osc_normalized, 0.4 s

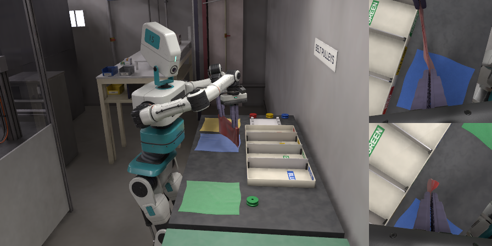R 449 16 192, 6 -8 -99, -80 -60 0, 3. L 344 153 195, 21 -27 -94, -80 -60 0, 3. Base. Camera 808 -1598 844, -35 87 -36, 94 35 -5

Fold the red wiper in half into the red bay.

[0.000, 0.000, 0.000, 0.000, 0.000, 0.000, 0.91, 0.000, 0.000, 0.000, 0.000, 0.000, 0.000, 1.00, 0.053, 0.006, 0.322]
